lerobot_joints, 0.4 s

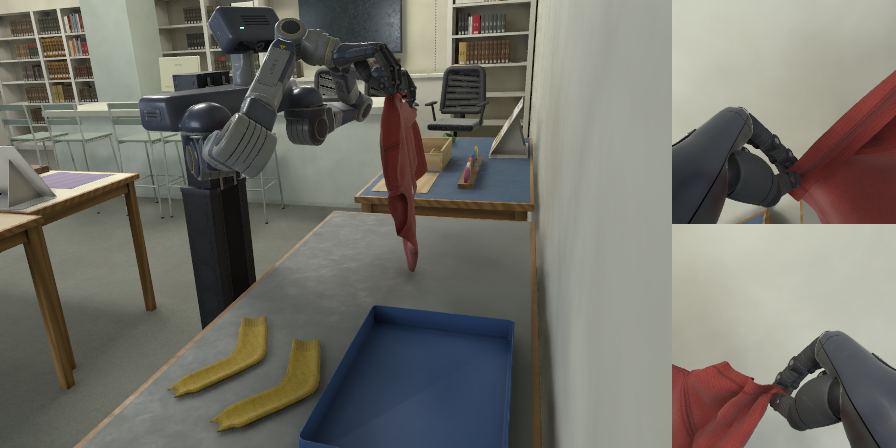R joints 34 106 -39 108 61 -93 50, 473 -65 505, 54 17 -82, 78 25 57, 0, tips 15 39 124, 21 50 125, 7 50 126, -12 47 122, -28 49 109. L joints 86 99 -25 130 82 -101 55, 365 301 429, 46 12 -88, -86 -22 -47, 2, tips 16 -35 125, 22 -52 126, 8 -52 127, -13 -47 121, -27 -49 109. Torso joints 549. Base. Camera 918 -1126 599, -47 82 -32, 88 48 -5
{"right_j1.pos": 33.8, "right_j2.pos": 105.7, "right_j3.pos": -39.0, "right_j4.pos": 108.4, "right_j5.pos": 60.5, "right_j6.pos": -92.8, "right_j7.pos": 50.0, "right_grip.pos": 0, "right_thumb_x.pos": 15.1, "right_thumb_y.pos": 39.2, "right_thumb_z.pos": 123.5, "right_index_x.pos": 20.7, "right_index_y.pos": 49.7, "right_index_z.pos": 125.0, "right_middle_x.pos": 7.3, "right_middle_y.pos": 50.2, "right_middle_z.pos": 125.9, "right_ring_x.pos": -12.3, "right_ring_y.pos": 47.3, "right_ring_z.pos": 121.9, "right_little_x.pos": -27.9, "right_little_y.pos": 49.0, "right_little_z.pos": 108.7, "left_j1.pos": 85.7, "left_j2.pos": 99.1, "left_j3.pos": -24.8, "left_j4.pos": 130.2, "left_j5.pos": 82.3, "left_j6.pos": -100.6, "left_j7.pos": 55.3, "left_grip.pos": 2, "left_thumb_x.pos": 16.4, "left_thumb_y.pos": -35.3, "left_thumb_z.pos": 124.9, "left_index_x.pos": 22.1, "left_index_y.pos": -51.8, "left_index_z.pos": 126.1, "left_middle_x.pos": 7.9, "left_middle_y.pos": -52.3, "left_middle_z.pos": 126.9, "left_ring_x.pos": -12.7, "left_ring_y.pos": -47.0, "left_ring_z.pos": 121.2, "left_little_x.pos": -27.1, "left_little_y.pos": -49.0, "left_little_z.pos": 108.7, "t1.pos": 548.6, "forward.pos": 0.0, "left.pos": 0.0, "turn_left.pos": 0.0}

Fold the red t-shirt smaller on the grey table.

{"right_j1.pos": 31.4, "right_j2.pos": 106.7, "right_j3.pos": -32.8, "right_j4.pos": 109.3, "right_j5.pos": 58.9, "right_j6.pos": -98.3, "right_j7.pos": 48.8, "right_grip.pos": 0, "right_thumb_x.pos": 19.0, "right_thumb_y.pos": 70.5, "right_thumb_z.pos": 107.5, "right_index_x.pos": 19.3, "right_index_y.pos": 32.2, "right_index_z.pos": 116.3, "right_middle_x.pos": 4.8, "right_middle_y.pos": 40.5, "right_middle_z.pos": 120.5, "right_ring_x.pos": -12.3, "right_ring_y.pos": 47.2, "right_ring_z.pos": 121.9, "right_little_x.pos": -27.7, "right_little_y.pos": 49.4, "right_little_z.pos": 109.2, "left_j1.pos": 85.7, "left_j2.pos": 103.4, "left_j3.pos": -17.3, "left_j4.pos": 127.4, "left_j5.pos": 85.2, "left_j6.pos": -103.8, "left_j7.pos": 55.5, "left_grip.pos": 0, "left_thumb_x.pos": 19.2, "left_thumb_y.pos": -71.5, "left_thumb_z.pos": 107.6, "left_index_x.pos": 18.8, "left_index_y.pos": -30.6, "left_index_z.pos": 115.9, "left_middle_x.pos": 5.2, "left_middle_y.pos": -39.2, "left_middle_z.pos": 119.9, "left_ring_x.pos": -12.6, "left_ring_y.pos": -46.8, "left_ring_z.pos": 121.1, "left_little_x.pos": -27.5, "left_little_y.pos": -49.5, "left_little_z.pos": 109.2, "t1.pos": 549.1, "forward.pos": -0.1, "left.pos": 0.2, "turn_left.pos": 0.0}
